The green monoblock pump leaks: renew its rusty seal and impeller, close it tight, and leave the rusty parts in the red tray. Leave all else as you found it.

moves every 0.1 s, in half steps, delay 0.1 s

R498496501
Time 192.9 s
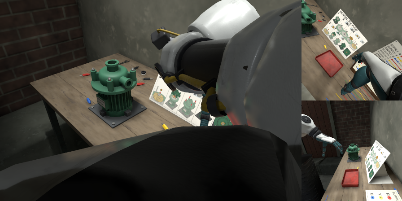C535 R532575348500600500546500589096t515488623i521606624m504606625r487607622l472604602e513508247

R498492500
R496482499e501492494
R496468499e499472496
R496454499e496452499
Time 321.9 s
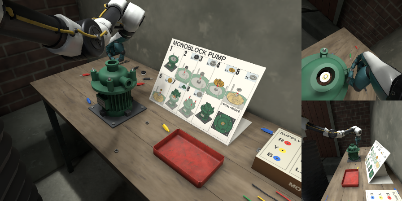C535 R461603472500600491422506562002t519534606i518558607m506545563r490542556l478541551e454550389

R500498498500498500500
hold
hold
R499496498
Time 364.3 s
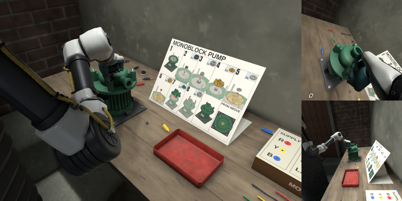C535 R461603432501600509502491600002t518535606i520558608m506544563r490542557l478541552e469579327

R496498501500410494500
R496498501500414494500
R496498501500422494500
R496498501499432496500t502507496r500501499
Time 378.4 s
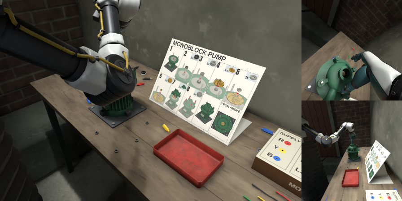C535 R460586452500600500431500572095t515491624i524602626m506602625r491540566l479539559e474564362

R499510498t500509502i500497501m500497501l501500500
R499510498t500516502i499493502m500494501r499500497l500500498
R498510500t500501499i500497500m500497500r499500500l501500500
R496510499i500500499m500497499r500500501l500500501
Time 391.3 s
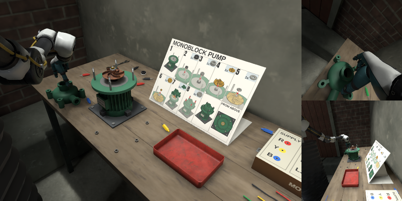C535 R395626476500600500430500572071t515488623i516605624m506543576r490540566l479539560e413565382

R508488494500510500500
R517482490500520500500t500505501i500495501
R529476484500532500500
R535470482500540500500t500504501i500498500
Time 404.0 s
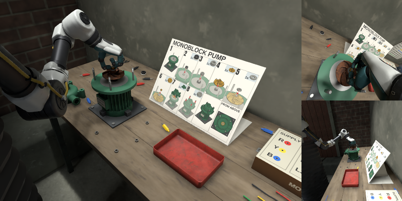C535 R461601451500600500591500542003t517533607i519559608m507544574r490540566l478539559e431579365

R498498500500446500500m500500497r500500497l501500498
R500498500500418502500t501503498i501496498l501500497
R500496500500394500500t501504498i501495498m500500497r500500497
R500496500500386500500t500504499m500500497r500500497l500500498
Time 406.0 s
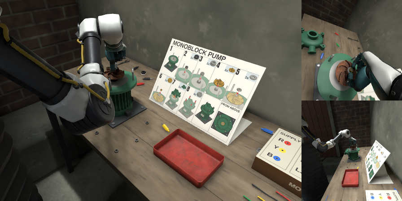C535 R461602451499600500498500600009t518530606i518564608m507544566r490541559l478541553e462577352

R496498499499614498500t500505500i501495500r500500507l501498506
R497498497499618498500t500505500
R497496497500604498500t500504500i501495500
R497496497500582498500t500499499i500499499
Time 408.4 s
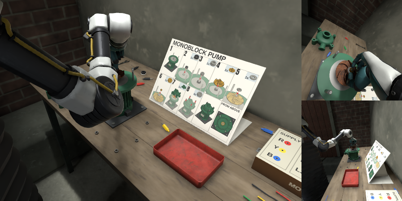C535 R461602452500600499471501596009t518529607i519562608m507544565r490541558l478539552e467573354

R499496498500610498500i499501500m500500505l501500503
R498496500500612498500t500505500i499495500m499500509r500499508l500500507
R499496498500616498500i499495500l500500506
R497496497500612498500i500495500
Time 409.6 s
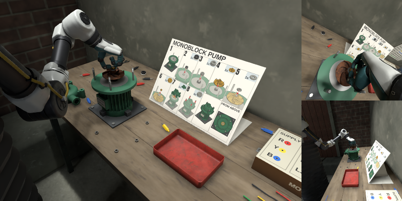C535 R461601451500600500590500544001t518534606i519558608m506543569r491540562l479540556e431580364

R498498500500442500500m500500497r499500497l500500498
R500498500500412500500
R500498500500392500500m500500497r500501498l500501498
R498498500500388500500
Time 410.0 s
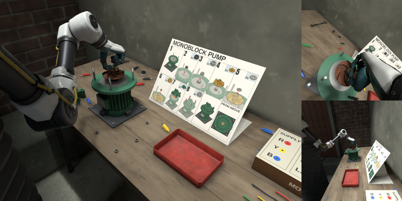C535 R461601451500600500558500581001t518534606i519558608m506543566r490540559l479540553e439582358

R498498500500388500500
R498498500500390500500m500501499r500501499l500501499
R496498499500390500500
R496498499500394502500
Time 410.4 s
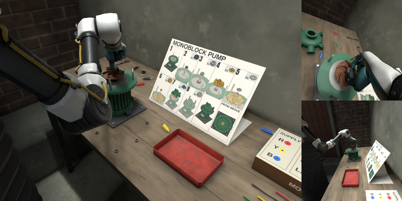C535 R461601452501600500481501598002t518534606i519558608m506544563r490541557l478541552e461577352

R496498499500396502500m500501499r500501499
R496498499501404502500
R496498499501420502500
R496498499500460502500t500504498i500495498
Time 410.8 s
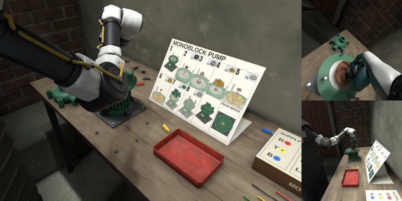C535 R461601452501600500421500561002t518534606i519558608m506545563r490542556l478542551e470568361

R499498498500514500500t500500501i500499500
R500498498500560500500t500498500i500502500m500499501
R501498496500586500500t500495502i500505500
R501498496500600500500t500495500
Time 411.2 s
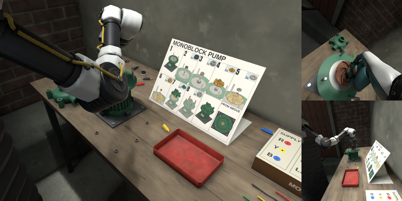C535 R461601452501600500432501574004t518533606i519559608m506545563r490542556l478542551e470568360

R499498498502606500500t500498500
R496496499502608500500t500500499i500502500r500499501
R496496499502610499500m500499505r500499502l500498504
R499494498500610498500t500504500i500496500m500499511r500498510l501497508
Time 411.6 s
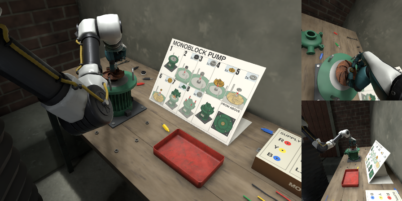C535 R461602451499600500502500600009t518529606i519563608m506544564r490541557l478541552e461577352

R499496498500614498500t500505500i500495500r500499509
R499496498500618498500i500495500
R496496499500602498500t500503500i500499500
R496494499500576498500t500501499i500497498
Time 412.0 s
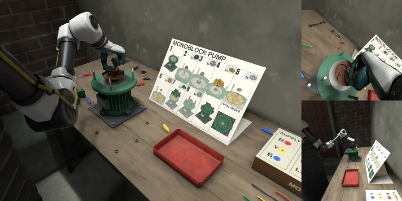C535 R461601451499600500574500567003t518533607i519560609m506543574r490540566l479539559e439582358

R498496500499526498500t501504497i501494496m500500497r500500497l500501498
R498496500499474498500t501507496i501491495l501500497
R500496498500428500500t501507496m500500497r500500497l501500497
R500496498500398500500t501509496i502491496m500500497r500500497l501500497
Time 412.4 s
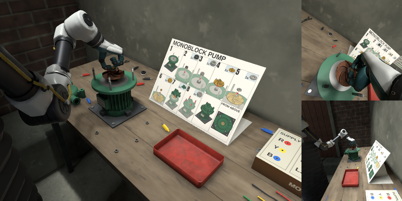C535 R461601451500600500578500563002t518534606i518558607m506543571r490540564l479539557e434581362

R498496500500386500500m500500497r500500497
R498496500500390500500m500500497r500500497l500500498
R496496501502392500500m500500497r500500497l500500498
R496496499500392500500
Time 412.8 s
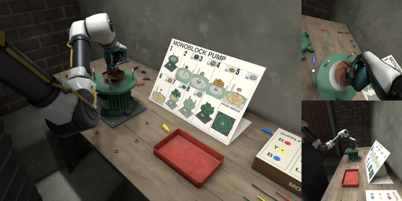C535 R461601452501600499509500600001t518534606i519558607m506543568r491540560l479539554e453580353

R496496499500392502500m500500497r500501498l500501498
R496498499500396502500
R496496499500398502500
R496496499500414502500m500501498r499501499l500501499
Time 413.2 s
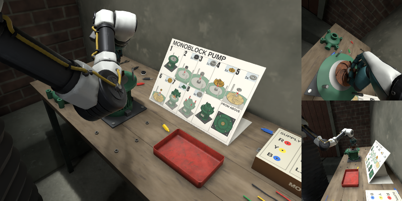C535 R461601452501600500437501577001t518534606i519558608m506543565r491541558l479540552e469571356

R496496499501440502500t501506497i501494497m500501499
R497496497502492500500t500502499i500498499m500500501r501500500
R499498498500542500500t500499500i500501500m500499501r501499501l500499501
R499498496500578500500t500496500i500504500
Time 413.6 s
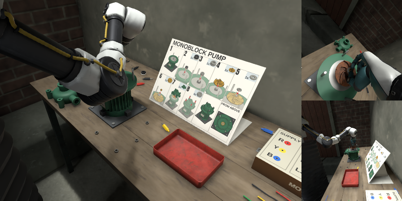C535 R461601452501600501419500558002t518534606i519558608m506544564r491541557l479541551e469566364

R499498496500596500500t500495501i500505500
R499496498500604500500t500496500
R499496498502606500500t500499500i499503500m500500502r499500501l501500501
R499496498502608500500m500500506r499499502l500500503
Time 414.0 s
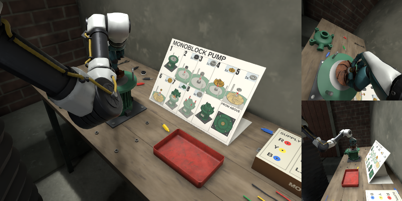C535 R461601452500600500475500597009t518529606i519563608m506543564r491540558l478540552e467574353

R499498498500610498500t500501500i499501500m500500506r499501504l500499503
R498496500499612498500t500505500i500495500m500501508r500500507l500499506
R497498497499614498500i500495500
R497498497499608498500t500504500i500495500
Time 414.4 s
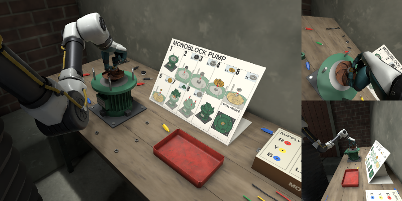C535 R461601451499600500553500585006t518532606i518561608m506543573r490540564l479539558e447582355

R497496497499588498500t499500500i500498500
R499496498500548498500t500501498i500497498m500500499r500500499
R499496498500492498500t501504497i501494496m500500497r500500497l501501498
R499496498498444500500t501507496i501492495
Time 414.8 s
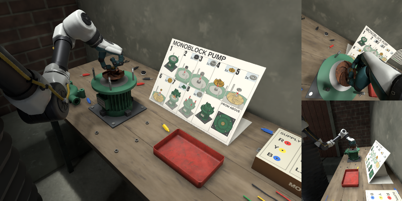C535 R461601451500600501587500550003t517533606i518558607m506544574r490540565l479539559e433580363

R500496500498408500500m500500497r500500497l501500497
R500496500500390500500t501508497i502491497m500500497r500500497l500500497
R498496501500386500500m500500497r500500497
R498498501500388500500t500509496m500500497r500500497l500500498
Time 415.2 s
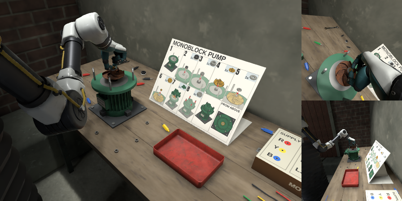C535 R461601451500600500536500593002t518534606i519558607m506544570r490540561l479539556e445582355

R496498501500390500500m500500497r500500497l500501498
R494498499500392500500
R494498499500396502500i500492495m500500497r500501498l500501498
R496498499500396502500
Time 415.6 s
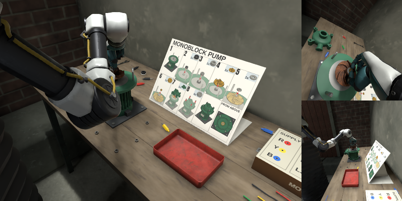C535 R461601452501600500459501591002t517534606i520558608m506544566r491540558l479540553e466574354

R496498499500408502500t502509495i501491495m500500497l500501498
R496498499500426502500m500501498r499501499
R496498499500452502500
R497498497500478502500
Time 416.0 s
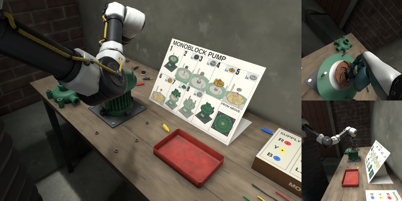C535 R461601452501600500414501551002t518534606i518558608m506545563r490541557l478541551e469566364

Rr500502499
R497498497500500500500
Rt501508496i502492496
R499498498500518500500t500504498i500496498r500499500
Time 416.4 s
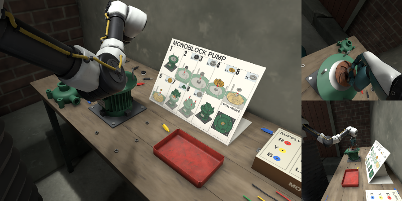C535 R461601452500600500412500547002t518534606i518558608m506545563r490543556l478541551e468565367

R499498498500544500500t500499500i500501500
R499498498500572498500t500497501i499503500
R501498496500590500500t500495501i499505500
R499498496502602500500t500495501
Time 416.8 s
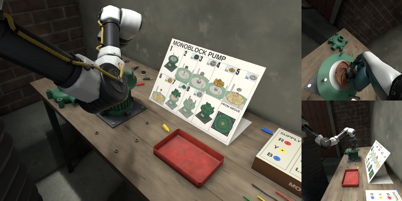C535 R461601452501600499435501576005t517532607i518560608m506545563r490542556l478541551e470568360

R499496498502606499500t500499499i499504500m500499503r500499502l500499502
R498496500502608499500i500502500m500499505l500499504
R498496500500608498500m500498507r500499505l500499503
R499496498500610498500t500505500i500495500m500500509r500499508l501499507
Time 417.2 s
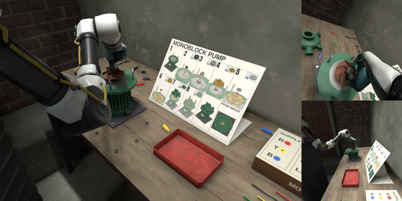C535 R461601451500600500506500600009t517530606i518564608m506544567r490541558l478540554e460578352

R499496498500616498500
R497496497500614498500i501495500
R497494497500596498500t500498500i500499499m500500501
R497496497499568498500t501501499i501497498m500500499r500500499l500500499
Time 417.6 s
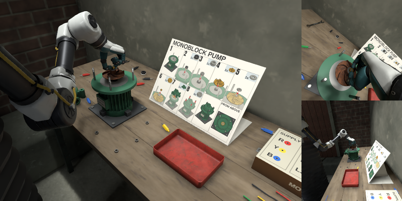C535 R461601451499600501576500565003t517533606i518560608m506544574r490540566l479539560e438582359

R498496500499514498500t501505497i501494496m500500497r500500497l500500497
R498496500499462498500t501508496i501492496m500500497
R500496498500420500500m500500497r500500497l501500497
R500496498500396500500t501506498i501494498m500500497r500500497
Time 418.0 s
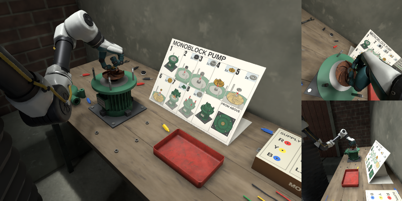C535 R461601451500600500576500566002t518534606i518558607m507544572r490540563l479540557e435581361

R500496500500386500500t501507497m500500497l501501498
R498498500500388500500t500508496i501492497m500500497r500500497l500500498
R496498499500390500500m500500497l500500498
R496498499500390500500m500500497r500501497l500500498
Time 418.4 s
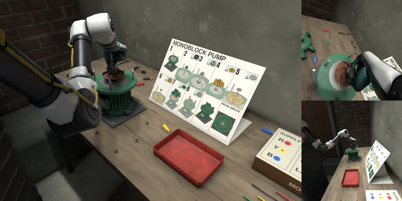C535 R461601452501600500505500600002t518534606i518558607m507544568r490540560l479540554e454580353

R496498499500392502500i502492496m500500497l500501498
R496498499500394502500
R496498499500402502500m500501498r499501499l500501499
R496498499500418502500
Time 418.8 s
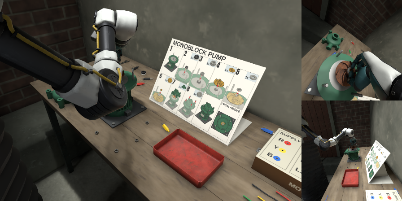C535 R461601452501600500433501575002t517534606i519558607m507544564r490541557l479541552e469570357

R496496499500450502500t500505498i500495498r500501500
R499496498500502500500t500501500i500499500m500499501r501500500
R499498498500550500500t500498500i500502500
R501498496500582500500t500496500i500504500r500499500
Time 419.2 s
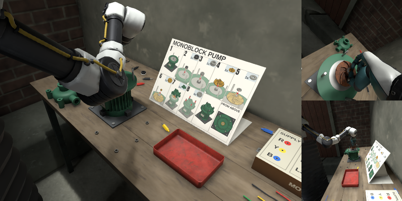C535 R461601452501600500420501560002t517534606i519558608m507544564r491541557l478541552e469566364

R501498496502600500500t500495501i499504500
R499496498502606500500t500498500i500503500
R496496499502608500500
R498496500502610499500i500501500m500500501r500500501l500499501
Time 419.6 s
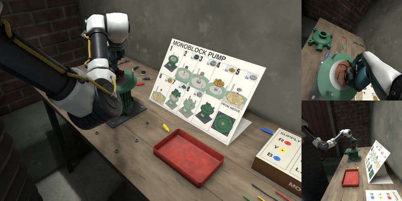C535 R461601452500600500479500598008t517529606i519562607m507544564r491540557l478541552e467574353

R499496498500610498500t500501500i499500500m500500508r500500506l500498506
R499494498500614498500t500505500i499496500m500500510r500500509l501498508
R497496497500618498500
R497496497500604498500t500504500i500496500
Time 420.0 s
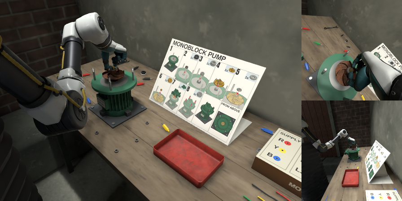C535 R461601451499600500556500583005t517532606i518561608m507543573r491540564l479539558e446582355

R496496499500584498500t500499500i500499500
R498496500499536498500t501502498i501497498m500500498r499500499l500500499
R500496500499482498500t501506496i501494496m500500497r499500497l500500497
R500496498500436498500t501508496i501492496m500500497r500500497
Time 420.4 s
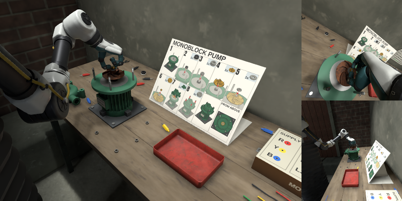C535 R461601451500600500586500552002t517534606i519559607m507544573r490540565l479539559e433580363

R500494498500402500500i501494497m500500497r500500497l501500497
R500494500500388500500t501509496i502492497m500500497r500500497l501501497
R500496500500388500500m500500497
R498496500502390500500m500500497r500500497l500500498
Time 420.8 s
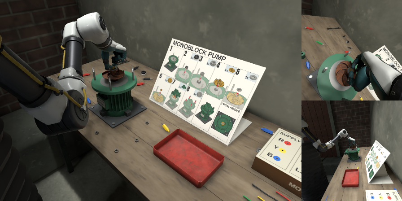C535 R461601452500600499533500595002t518534606i519558607m507544569r490540561l479540555e446582355

R496496501502390500500m500500497l500500498
R496496501500390500500i500492496m500500497r500501497l500500498
R496496499500394502500
R496496499500398502500m500500497r500501498l500501498
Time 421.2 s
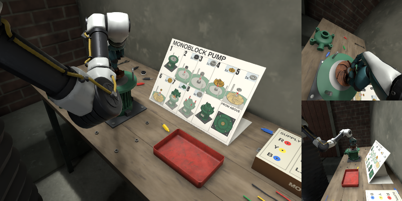C535 R461601452501600500455501590002t518534606i519558607m507544565r490541558l479540553e466574354

R496496499500412502500
R496496499501432502500t500507497i501493497m500501499r500501499
R498496500501480502500t500503499i500497499m500500501l500500501
R498496500500532500500t500499500i500501500r500500501l500499501
